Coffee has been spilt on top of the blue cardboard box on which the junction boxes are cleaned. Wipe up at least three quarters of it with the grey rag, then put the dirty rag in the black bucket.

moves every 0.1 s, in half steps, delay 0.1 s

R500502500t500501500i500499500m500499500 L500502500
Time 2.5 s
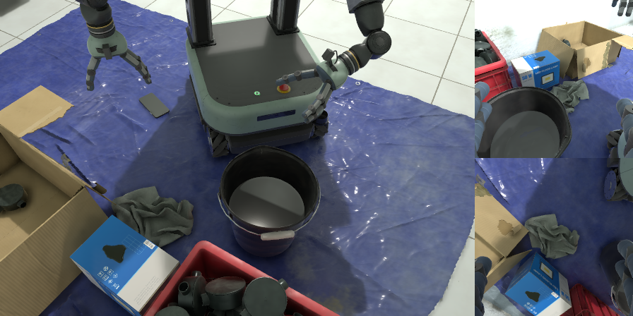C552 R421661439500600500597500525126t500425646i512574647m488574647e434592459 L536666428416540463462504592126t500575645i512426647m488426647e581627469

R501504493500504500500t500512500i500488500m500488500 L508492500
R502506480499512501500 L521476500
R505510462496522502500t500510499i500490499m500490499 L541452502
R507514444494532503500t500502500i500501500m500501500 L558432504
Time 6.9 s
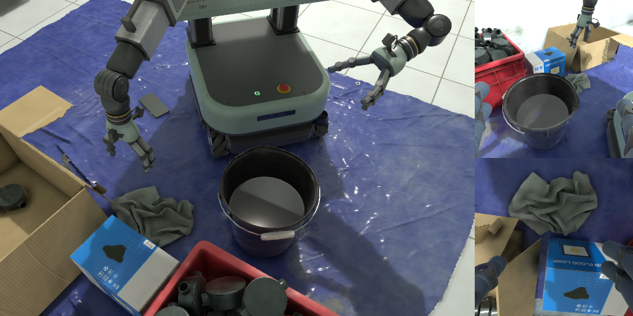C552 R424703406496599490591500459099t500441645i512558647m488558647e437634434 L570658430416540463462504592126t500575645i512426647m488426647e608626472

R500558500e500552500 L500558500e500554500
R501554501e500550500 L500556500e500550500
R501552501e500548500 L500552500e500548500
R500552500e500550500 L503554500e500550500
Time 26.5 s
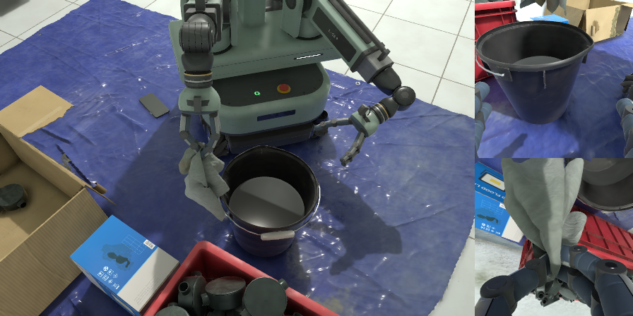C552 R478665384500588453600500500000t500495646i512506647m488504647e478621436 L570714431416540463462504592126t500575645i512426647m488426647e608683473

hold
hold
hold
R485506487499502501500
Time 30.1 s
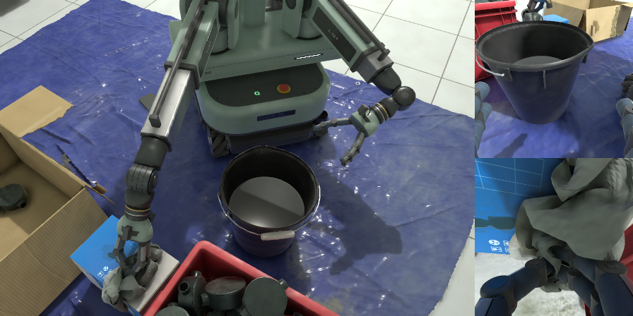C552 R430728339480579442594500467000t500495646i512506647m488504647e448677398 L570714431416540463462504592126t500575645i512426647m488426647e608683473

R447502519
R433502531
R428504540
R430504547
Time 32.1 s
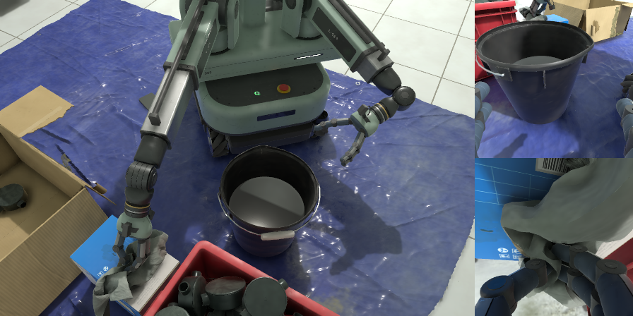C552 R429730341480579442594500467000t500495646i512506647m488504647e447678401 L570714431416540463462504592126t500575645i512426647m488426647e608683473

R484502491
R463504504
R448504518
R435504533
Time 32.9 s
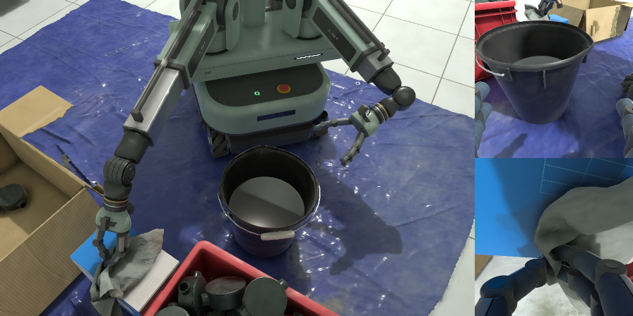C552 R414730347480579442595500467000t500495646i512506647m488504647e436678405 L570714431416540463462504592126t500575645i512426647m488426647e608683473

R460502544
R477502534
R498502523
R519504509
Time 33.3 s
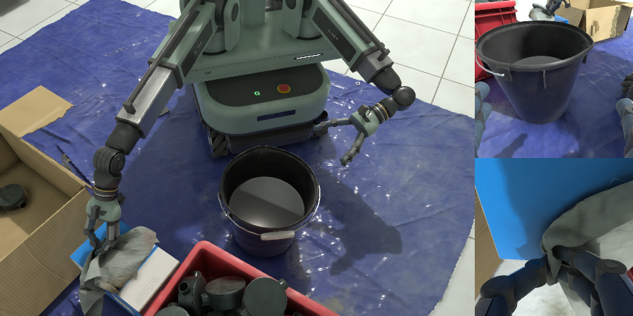C552 R407730354480579442595500467000t500495646i512506647m488504647e429678412 L570714431416540463462504592126t500575645i512426647m488426647e608683473

R537504496
R553504481
R564502469
R570504459
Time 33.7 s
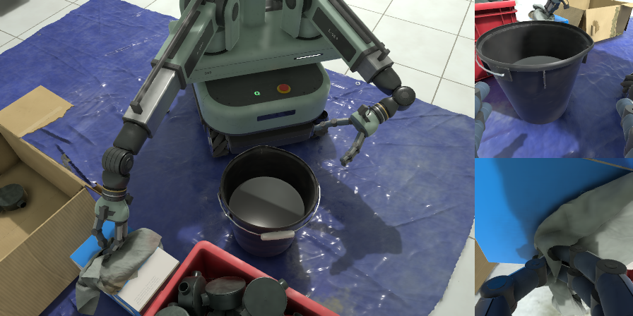C552 R414730353480579442594500467000t500495646i512506647m488504647e434678412 L570714431416540463462504592126t500575645i512426647m488426647e608683473

R572504454
R566504452
R557502452
R539502457
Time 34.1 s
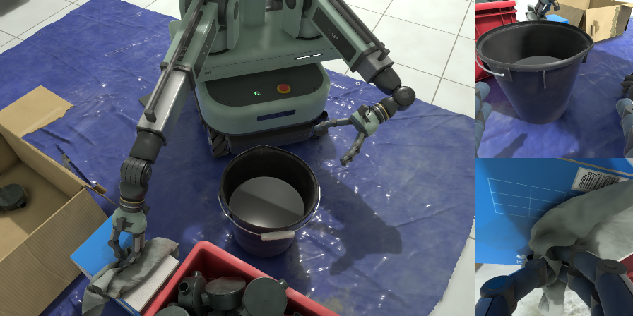C552 R426731345480579442594500467000t500495646i512506647m488504647e444679405 L570714431416540463462504592126t500575645i512426647m488426647e608683473

R524500465
R513486482
R511468497
R513440509
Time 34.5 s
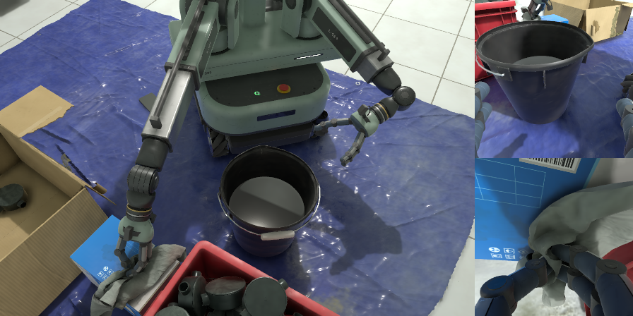C552 R431729339480579442594500467000t500495646i512506647m488504647e448678399 L570714431416540463462504592126t500575645i512426647m488426647e608683473

R518416516
R522394523
R527386527500498500500
R533386535500496500500
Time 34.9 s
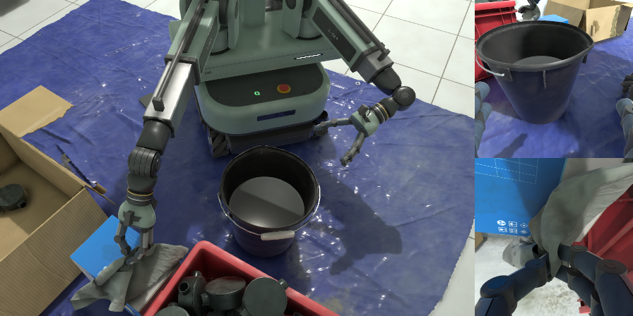C552 R434714342480579442595500467000t500495646i512506647m488504647e451667402 L570714431416540463462504592126t500575645i512426647m488426647e608683473

R540390542503494500500
R550398552503492500500
R558406558504488498500
R564416567504486498500
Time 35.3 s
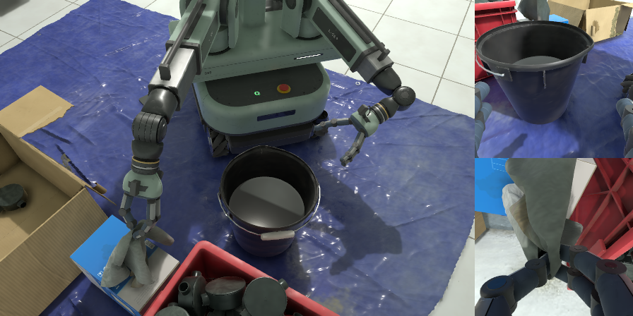C552 R442694350482579442596500471000t500495646i512506647m488504647e456649409 L570714431416540463462504592126t500575645i512426647m488426647e608683473

R568424571506484500500
R574436576506484500500
R577444579506482500500
R580450581504480498500
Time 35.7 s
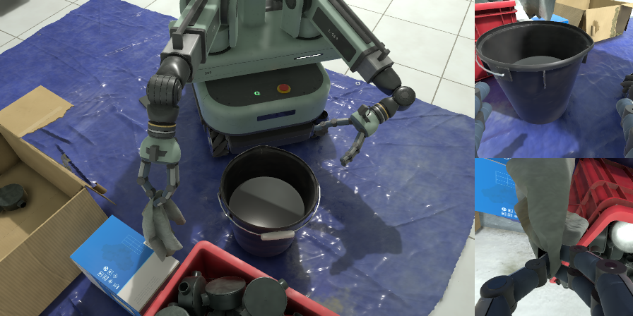C552 R454680363488581443598501481000t500495646i512506647m488504647e464637421 L570714431416540463462504592126t500575645i512426647m488426647e608683473

R582452583504480498500
R580454581504480498500
R576456577504480498500
R562464565504484498500
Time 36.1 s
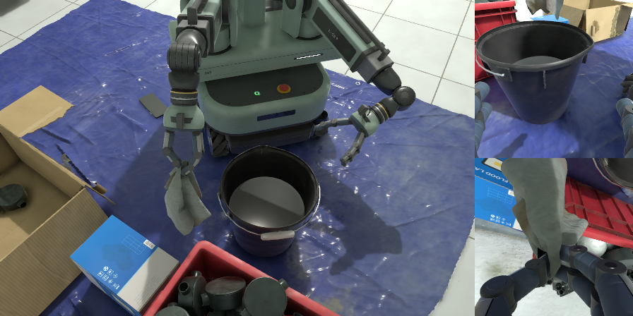C552 R469671378496583444600501493000t500495646i512506647m488504647e472630435 L570714431416540463462504592126t500575645i512426647m488426647e608683473

R547476549504488498500
R528488528
hold
R503500503500498500500
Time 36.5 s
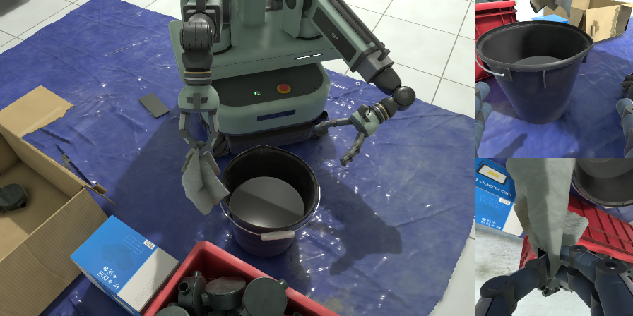C552 R477666387500584445600500500000t500495646i512506647m488504647e477625443 L570714431416540463462504592126t500575645i512426647m488426647e608683473

R500502500
hold
hold
hold
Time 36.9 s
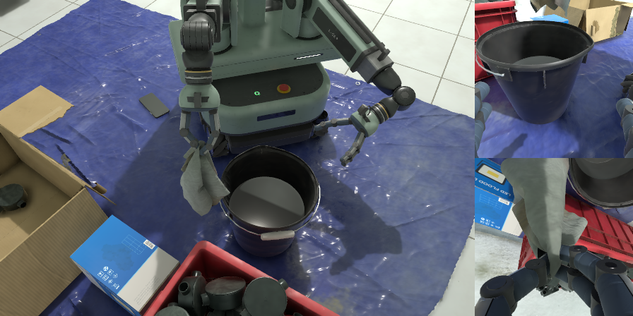C552 R478666387500584445600500500000t500495646i512506647m488504647e477625443 L570714431416540463462504592126t500575645i512426647m488426647e608683473

hold
hold
hold
hold
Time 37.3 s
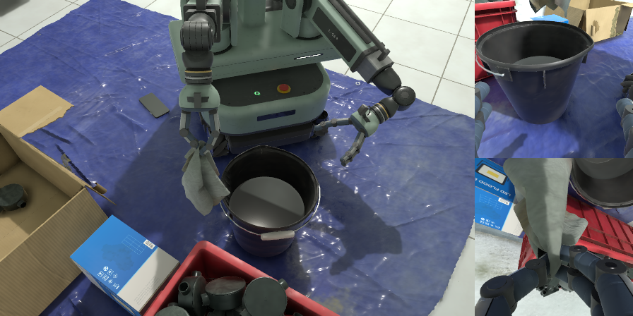C552 R478666387500584445600500500000t500495646i512506647m488504647e477625443 L570714431416540463462504592126t500575645i512426647m488426647e608683473

hold
hold
hold
hold
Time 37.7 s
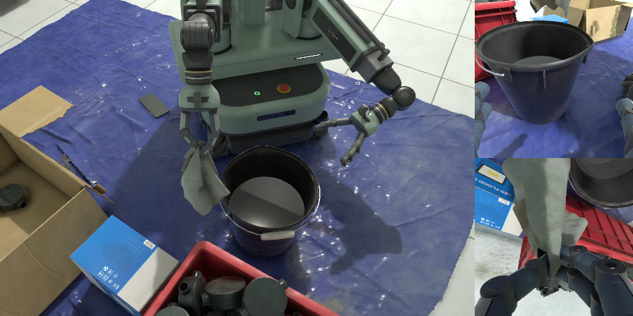C552 R478666387500584445600500500000t500495646i512506647m488504647e477625443 L570714431416540463462504592126t500575645i512426647m488426647e608683473

hold
hold
hold
hold
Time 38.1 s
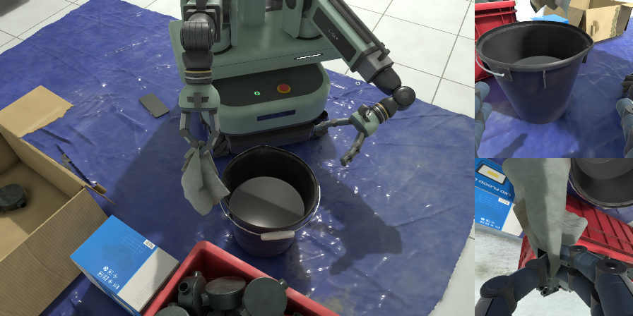C552 R478666387500584445600500500000t500495646i512506647m488504647e477625443 L570714431416540463462504592126t500575645i512426647m488426647e608683473

hold
hold
hold
hold
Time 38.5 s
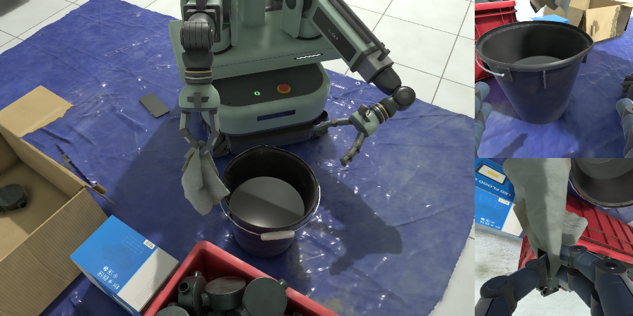C552 R478666387500584445600500500000t500495646i512506647m488504647e477625443 L570714431416540463462504592126t500575645i512426647m488426647e608683473

R520492502499496499500
R541482502497492500500
R571468505494484500500
R592460509493480499500
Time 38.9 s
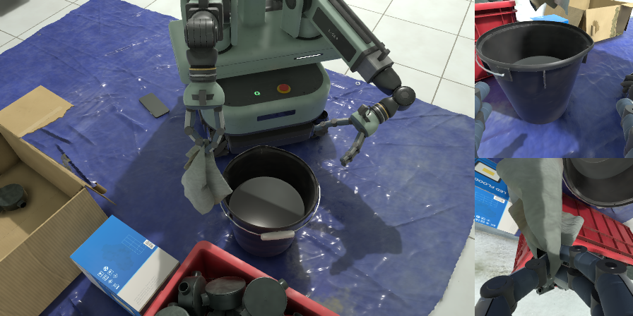C552 R482664387502583444600500503000t500495646i512506647m488504647e479624444 L570714431416540463462504592126t500575645i512426647m488426647e608683473

R608456512493476499500
R615460513494474497500
R617474517497474500500
R614496520500474500500
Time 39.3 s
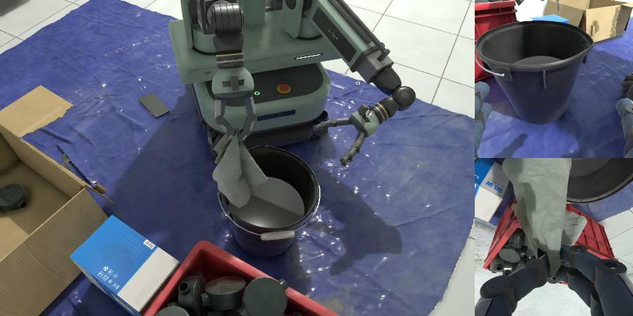C552 R501656389510581442598500518000t500495646i512505647m488504647e490619446 L570714431416540463462504592126t500575645i512426647m488426647e608683473

R594538518507480501500
R567582513510484501500
R537614507511492502500
R517626502511496502500
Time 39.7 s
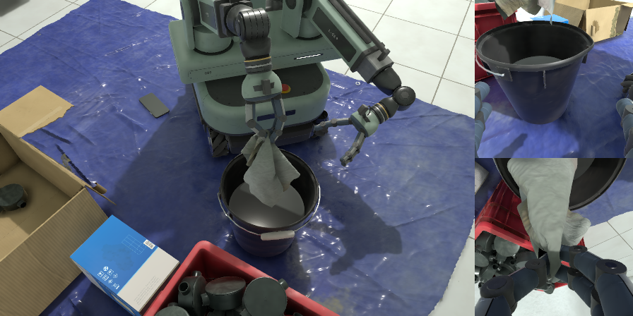C552 R517664392516583447596500529000t500495646i512505647m488504647e500622447 L570714431416540463462504592126t500575645i512426647m488426647e608683473

R506628503511498502500
R501630501511498502500
R500630500513500504500
R499630499512500505500
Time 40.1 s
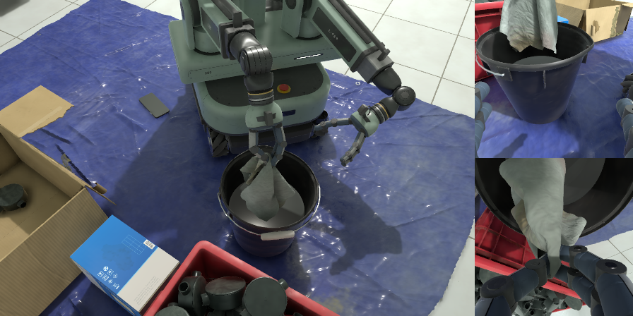C552 R519688392515587453595500530000t500495646i512505647m488504647e502638445 L570714431416540463462504592126t500575645i512426647m488426647e608683473

R499630499512500505500
R500628500510500504500
R500626500511500502500
R500618500511500502500
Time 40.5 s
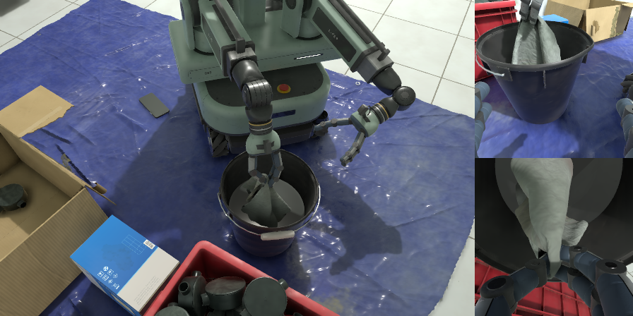C552 R519711392513590459595500530000t500495646i512505647m488504647e503654441 L570714431416540463462504592126t500575645i512426647m488426647e608683473

R500598500509500502500
R500574500506500503500
R500542500
R500520500
